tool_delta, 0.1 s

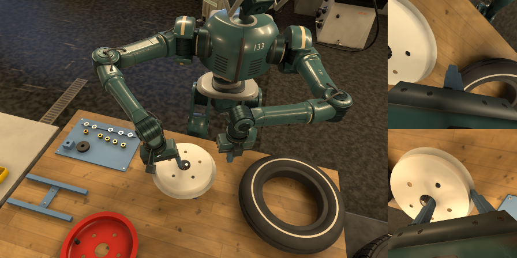R -58 787 496, 21 98 3, -97 21 -14, 83. L 162 768 525, -1 100 1, 99 1 16, 0. Base. Camera 894, 4 76 65, 100 -5 0

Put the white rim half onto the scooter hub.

R500502514501500500490 L500500500500500500501 B500500500
